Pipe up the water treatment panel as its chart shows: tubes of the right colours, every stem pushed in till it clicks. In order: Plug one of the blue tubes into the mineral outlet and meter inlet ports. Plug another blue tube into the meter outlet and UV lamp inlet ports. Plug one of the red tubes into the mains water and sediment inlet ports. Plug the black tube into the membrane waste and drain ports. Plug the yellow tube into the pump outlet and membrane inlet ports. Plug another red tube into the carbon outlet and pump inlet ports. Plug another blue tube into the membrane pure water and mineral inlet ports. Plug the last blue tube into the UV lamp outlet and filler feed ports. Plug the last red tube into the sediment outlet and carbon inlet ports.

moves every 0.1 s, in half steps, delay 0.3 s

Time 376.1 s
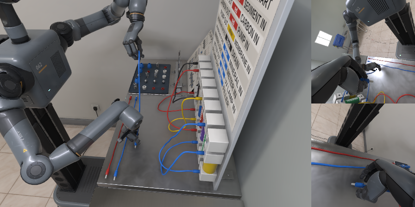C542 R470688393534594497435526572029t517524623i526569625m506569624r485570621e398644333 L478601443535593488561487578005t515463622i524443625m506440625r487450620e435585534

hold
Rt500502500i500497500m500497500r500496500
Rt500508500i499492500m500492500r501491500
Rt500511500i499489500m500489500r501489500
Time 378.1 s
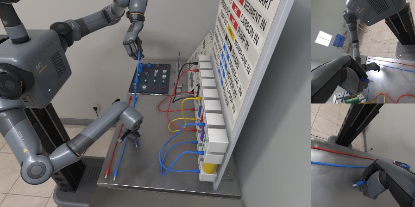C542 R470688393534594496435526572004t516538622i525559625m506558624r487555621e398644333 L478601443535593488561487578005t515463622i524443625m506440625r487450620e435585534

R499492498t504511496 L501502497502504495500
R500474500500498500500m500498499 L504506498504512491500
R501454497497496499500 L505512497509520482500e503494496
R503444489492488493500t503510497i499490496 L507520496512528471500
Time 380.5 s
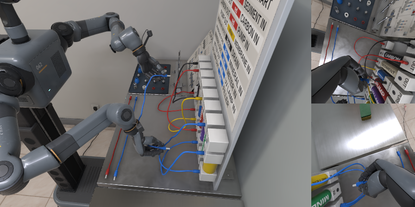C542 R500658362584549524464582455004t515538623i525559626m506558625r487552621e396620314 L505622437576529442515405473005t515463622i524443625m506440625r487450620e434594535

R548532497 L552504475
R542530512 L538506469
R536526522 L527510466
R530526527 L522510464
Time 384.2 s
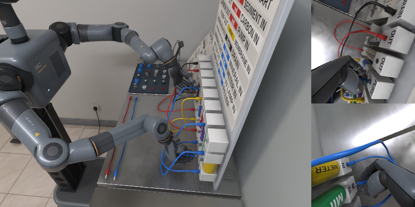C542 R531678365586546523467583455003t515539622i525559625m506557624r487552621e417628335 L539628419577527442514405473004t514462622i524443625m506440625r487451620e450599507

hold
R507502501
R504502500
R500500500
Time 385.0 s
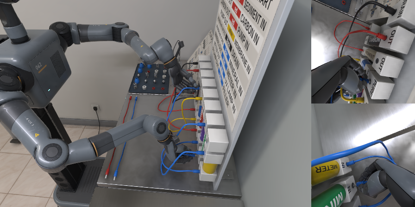C542 R531677365586546524468583455003t516538623i525559625m506557625r487552621e417628334 L540628419577528442514405473004t514462622i524443625m506440625r487452619e450599507

R508502498
Ri499488496
R504502500t503514495i499487496
Rt504516494i499486495m500496498
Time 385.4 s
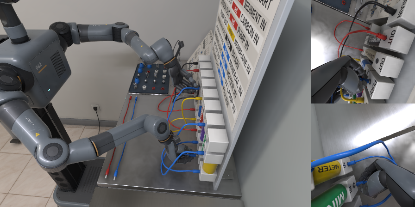C542 R532677365586546524468583455004t516538623i525559625m506557624r487552621e417628334 L540628419577527442514405473004t514462622i524443625m506440625r487452619e450599507

Rt504518493i499485494m500495498
hold
hold
R507502501t505526488i498480492m500493496
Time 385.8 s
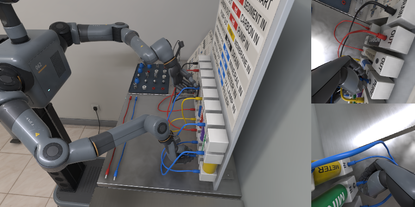C542 R532677364586546523468583455004t516538623i525559625m506557624r487552621e417628335 L540628419577527442514405473004t514462622i524443625m506440625r487452619e450599507

R511502499t506528487i498479491m500492496
R513502500m500491496r500499500
R513502500i498478491
R513502500
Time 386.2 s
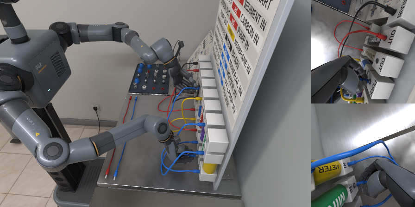C542 R532677364586546523468583455003t515539622i525559625m506557624r487552621e417627335 L540628419577527442514405473004t514462622i524443625m506440625r487452619e450599507

Rt506527487
hold
hold
L510502497
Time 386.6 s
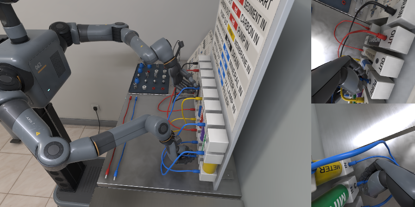C542 R533677364586546523468583455002t514540622i525560625m506558625r487551621e418627335 L540628419577527442514405473004t514462622i524443625m506440625r487452619e450599507

L516502496
L522502495
L529504494
L531504495
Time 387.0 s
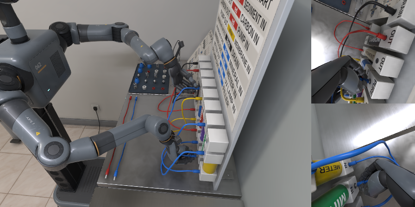C542 R533677364586546523468583455002t514540622i525560625m506558625r487551621e418627335 L540628419577528442514405473003t514462622i524443625m506440625r487452619e450599506

L529504494
hold
hold
hold
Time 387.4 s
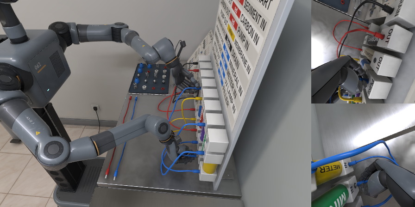C542 R533677364586546523468583455002t514540622i525560626m506558625r487551621e418627336 L541628419576528442514405473003t513461622i524443625m506440625r487452619e451599505

R517504502
R522504502 L521504496
R528504501 L514502497
R533504503 L509502500
R532502501 L506500499
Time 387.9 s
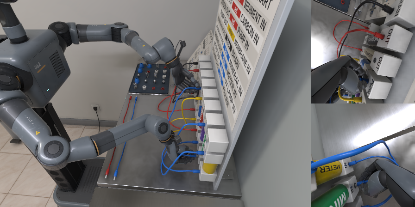C542 R533677364586546523467583455002t514541622i525560626m506558625r487551621e418627336 L541628419576528442514405473003t513461622i524443625m506440626r487452619e451599504

R531502499
R530502500 L506502499t507472487i498520491m500513494
hold
R525502500 L506502499
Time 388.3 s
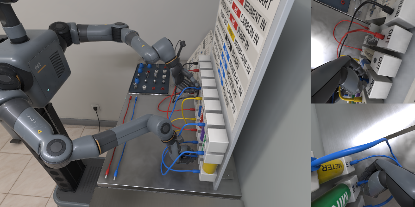C542 R535677364586546523467583455001t512542621i525560626m506559625r487551621e420627338 L541628419577528442514405473003t514461622i524443625m506439626r487452619e451599505

hold
hold
hold
R517502502
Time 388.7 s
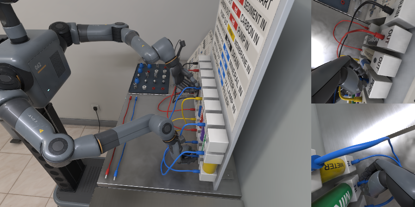C542 R536678364586546523467583455001t512542621i525560626m506559626r487551621e421627338 L541627419577528442514405473003t514461622i524442625m506439626r487452619e451599505

R513500502 L504502500
R505500502 L500500500
R497500499 L496500500
R494500501 L494500501
R494500501
R494500501 L492498502
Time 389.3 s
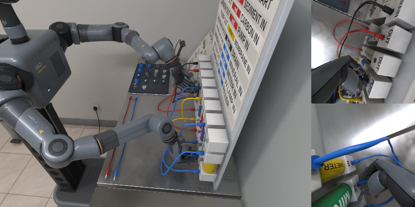C542 R536677364586546523467583455001t512542621i525560626m506559626r487551621e420627338 L541627419577528442514405473003t514461622i524442625m506439626r487452619e450599506

L494498501
R493498499m500488494r500499500
hold
hold
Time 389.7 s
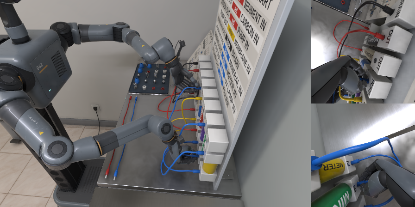C542 R536678364586545523468584455002t513541621i525560626m506559626r487551621e419627336 L541628419577527442514405473003t514461622i524443625m506439626r487452619e450599506

R494500501t507523490i498480492m500490495r500501500 Lt506475489i499518493m500511495r500498501
R496500500t505508497i499492496m500499498r499509501 L496498500t504491496i500506497m500503497r499490502
R497498499t503490501i501506499m500508499r499513501 L498500501t503508501i501492500m500493500r499483502
R500498500t503484502i501511500m500511500r499516500 Lt503515501i501490499m500492499r498482501
R497498499t503482502i501510500m500510499 L498500505t502516502i501488500m500492499
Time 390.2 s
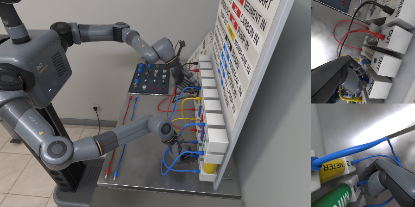C542 R535678364586545523468584455002t513541622i525560626m506558626r487551621e419627336 L541628419577528442514405473003t514461622i524442625m506439626r487452619e450599506

R495496498t501490501i501505500r499507500 L497498506t500510501i501493500m500496499r499494500
R486490494m500501499e487506489 L490496514t500503500i500498500
R475482486t500501500r500501500 L477492525
R464474474501500502500t500501500 L470488543
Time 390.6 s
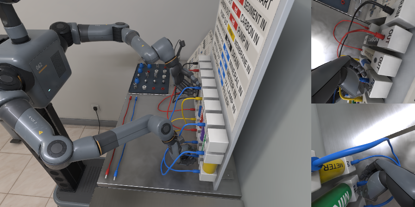C542 R535677364586546524468584455026t517527623i526569625m506569625r486567621e419627337 L541627419577527442514405473025t517473623i525432624m506432625r486433621e450599506

R459468465502500504500 L469484552499500503500
R462468466 L469486550
R465474476499500503500 L468490539
R461474495499500503500 L450494526
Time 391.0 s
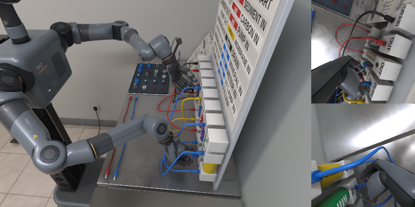C542 R530674361585546523467583455030t517524624i526570625m506570624r485570621e415627331 L537626425577527442514405473030t517476623i526430625m506430624r485430621e448598513

R455472512 L428498513501500502500
R444466522501500502500 L406498510
R434462525 L392498509
R422464523 L386500510
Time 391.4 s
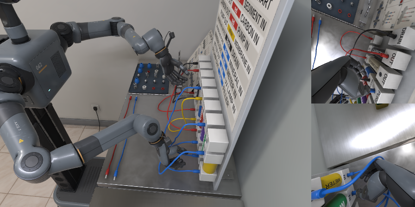C542 R521668356585548524466583456030t517524624i526570625m506570624r485570621e408624323 L528623434576528442515405474029t517476623i526430624m506430624r485430621e442597524

R412470517 L390502510499498503500
R403474512 L402512511497490511500
R399476510501502502500e438480467 L415522510495480521500
R406484506505508506500e443482473 L434536512492468533500
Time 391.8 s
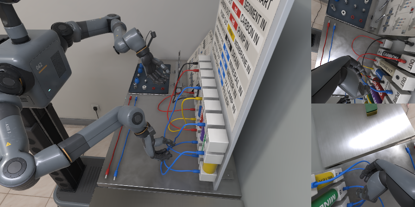C542 R507660361584548524465583456030t517524624i526570625m506570624r485570621e400621317 L506623436576528442515405473029t517476623i526430624m506430624r485430621e435596534

R416492499511516512500e450480478 L449546515488458542500e503502496
R432502490518528518500 L458548515486456543500
R447512485523536522500 L463544515489460540500
R468512487518528518500 L473530509492472529500
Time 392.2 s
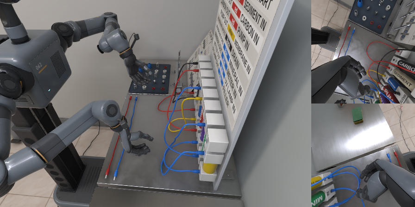C542 R485655363584549522463583458030t517524624i526570625m506570624r485570621e387617310 L487628440579538452532407481030t517476623i526430624m506430624r485430621e431596539

R486506494510516511500 L487516505497486515500
R496502497 L495506503499494507500
R499502498501502502500
hold
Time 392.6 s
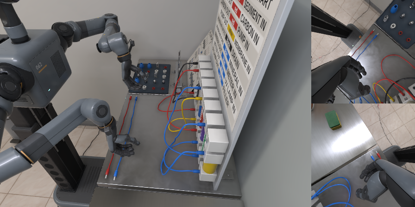C542 R473657361581558512445581479030t517524624i526570625m506570624r485570621e381614308 L479638443577556470559420502030t517476623i526430624m506430624r485430621e431597538

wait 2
Lt500504501i501495501m500504498r500501500
Lt499515502i501483503m500516487r501511495
Lt500527501i503472501m500524470r502525477
Lt500530498i502473498m500520462r502528457
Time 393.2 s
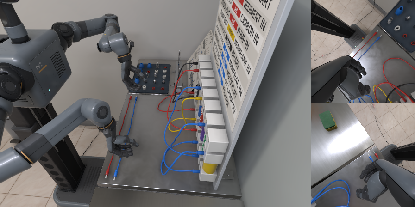C542 R472657360580559511443580482030t517524624i526570625m506570624r485570621e381614308 L478639444576559472562421503030t517476623i526430624m506430624r485430621e431597538

L500500500t501521496i502483496m500507471r501516459
Lm500500483r500504475
Lm500501492r500499489
Lm500501496r500499494
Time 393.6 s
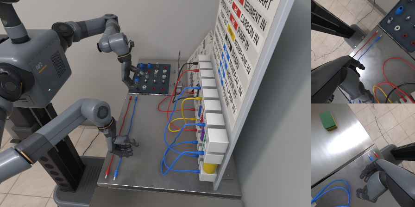C542 R472657360580559511443580482030t517524624i526570625m506570624r485570621e381614308 L478639444576559472562421503057t517502625i528402626m506455594r487457595e431597538

Lm500501498
hold
Lt500488502i500503500
L500500500498498501500t499484500i499508500
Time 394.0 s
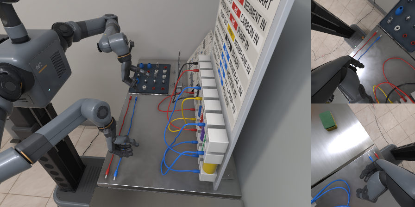C542 R472657360580559511443580482030t517524624i526570625m506570624r485570621e381614308 L478639444576559472562421503068t517512622i529399625m506456576r487460568e431597538

L499502498494488501500t500483495i499509499
R498500501501502502500 L499506498488474504500t500486488i499506498
R497498504502504504500 L496510497483462507500t500487486i499507492
R494498505504506503500 L495512496477452508500t500489490i499511486
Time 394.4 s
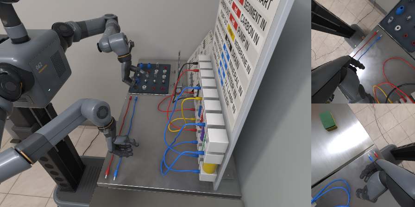C542 R472657360580559511443580482030t517524624i526570625m506570624r485570621e381614308 L478639443576559473562422506051t517499623i528406626m506456575r487460567e431597538

R490500507507510505500 L495514494473444509500t500490496i499511486
R486500512509514509500 L495514494472442510500t500490499i499510492
R484500513510516511500 L496512493472442510500t500495500i499510497
R481500516511518512500 L497514495473442509500i499510499
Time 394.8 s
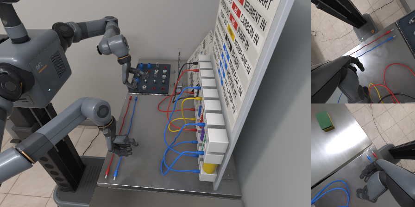C542 R471657361579561509440579486030t517524624i526570625m506570624r485570621e381615308 L478641443579560489559428536028t517482608i527420614m506456575r487460567e430600538

R480502517511520512500 L497514495473442509500i499506500
R480500517514522513500 L498512496472442508500i500504500
R478500518515522515500 L498512496472440508500t500499500
R478500518514522513500 L497512495472440510500t500497500
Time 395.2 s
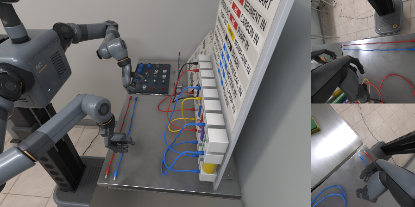C542 R467657364574567504433574501030t517524624i526570625m506570624r485570621e383616309 L477644443574566510540445573015t517476608i526432609m506456575r487460567e429607538

R479500516514522513500 L496516493472442510500t500499499i500502499
R479502516515522515500 L493526490473442509500t501495498i500506498m500500498r500500498
R480502517515522515500 L487534484473442509500t500499500i500501500m500500499r500500501
R480500517514522513500 L482542478473442509500t500497499i500502499m500500499r500500499
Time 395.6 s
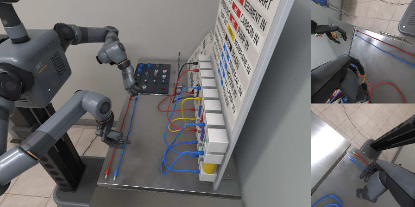C542 R462658368568574499428566520030t517524624i526570625m506570624r485570621e384619310 L476647442560576525505465594012t517474608i526435609m506456575r487460567e428614537

R479500516514522513500 L480548474472442508500t499500501i500497501m500500501r500500501
R479500516514522513500 L478550475472442508500
R479502516514522513500 L476550476473442509500
R480502517514522513500 L476550476473442509500t500501500
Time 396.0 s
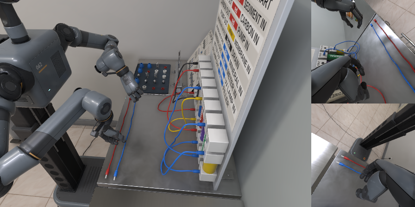C542 R457658372559581497426555540030t517524624i526570625m506570624r485570621e384621311 L472656439540586531464484592007t518471607i525438608m506456574r487460566e426626532

R481500516514520513500 L476550476473442509500
R482500514513518511500 L477550478473442509500
R485500510509516509500 L477550478472442508500
R489500508506512508500 L477550478472442508500
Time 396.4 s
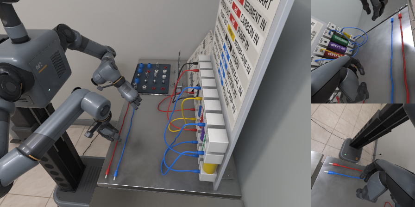C542 R452659375550587496430543557030t517524624i526570625m506570624r485570621e382623311 L467667433520595525428497569009t517472608i526436609m506456575r487460567e420640525

R492500506505508504500 L478548480475446508500
R496502505504504503500 L482540482479454507500
L486530487485466506500
R500500500 L492516493490482503500
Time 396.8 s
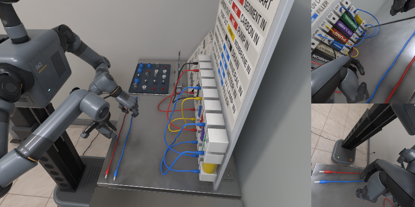C542 R449659377544590497434534567030t517524624i526570625m506570624r485570621e380625312 L462678428505599510405502531010t517472608i526436609m506456575r487460567e410653516

L496506497
hold
hold
hold
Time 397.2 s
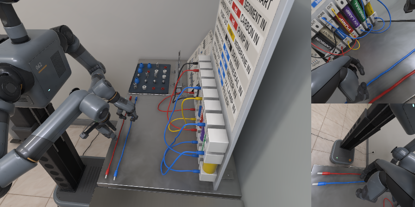C542 R449659378543590498435533568030t517524624i526570625m506570624r485570621e380625312 L459684425500600500401500510010t517472608i526436609m506456575r487460567e403659511

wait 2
L501504497
L503512492e509500495
L505526479e511502487
L507540469
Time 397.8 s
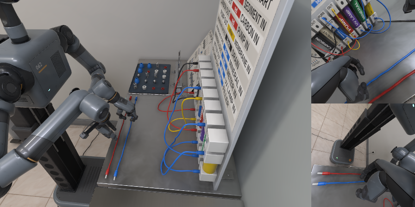C542 R449659378543590498434533568030t517524624i526570625m506570624r485570621e380625312 L459684425500600500401500511010t517472608i526436609m506456575r487460567e403659511

L504540473501502502500
L502534486
L500530496
L498526501
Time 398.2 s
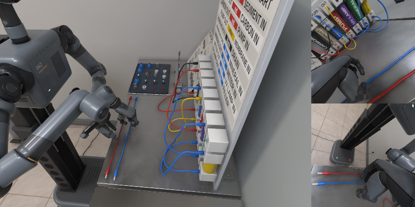C542 R449659378543590498434533568030t517524624i526570625m506570624r485570621e380625312 L460691420500600500401500511010t517472608i526436609m506456575r487460567e404659508

L498516501
hold
L500504500
hold
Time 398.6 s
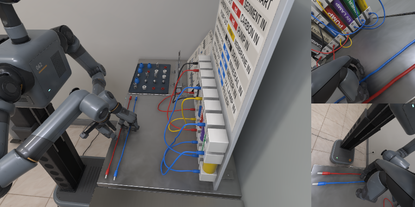C542 R449659378543590498434533568030t517524624i526570625m506570624r485570621e380625312 L460697419499600500401499512009t517472608i526436609m506456575r487460567e404660506

hold
Lt500495500i499504500
hold
Li499504500
L501504502i499504501
Li499504501
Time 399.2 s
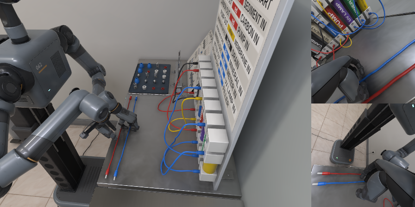C542 R449659378543590498434533568030t517524624i526570625m506570624r485570621e380625312 L460697419500600500401500512008t517471607i525437608m506456575r487460567e403660506

Lt500498501i499504501
Lt500497500i499504500
Lt500496500i499505500
Lt500496500i499505500
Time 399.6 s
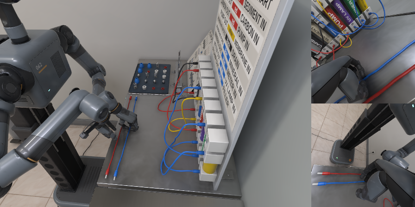C542 R449659378543590498434533568030t517524624i526570625m506570624r485570621e380625312 L460697419500600500401500512001t517467607i525443609m506456575r487460567e403660506

Lt500496500
Lt500499500i500502500
Lt501495498i500505497m500500499r500500499
Lt501491495i499509494m500500497r500500497
